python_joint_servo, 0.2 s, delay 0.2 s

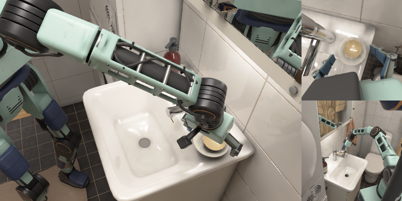R joints 16 75 37 52 -17 54 -72, 722 90 891, 10 37 -93, 97 -26 0, 128. Torso joints 438. Camera 728 -377 1520, -27 63 -73, 92 39 0
arm.servo_j([0.286, 1.303, 0.652, 0.910, -0.297, 0.947, -1.248])
arm.gripper.move(0.128)
torso.move(0.438)

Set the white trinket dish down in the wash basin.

arm.servo_j([0.259, 1.336, 0.636, 0.889, -0.307, 0.924, -1.241])
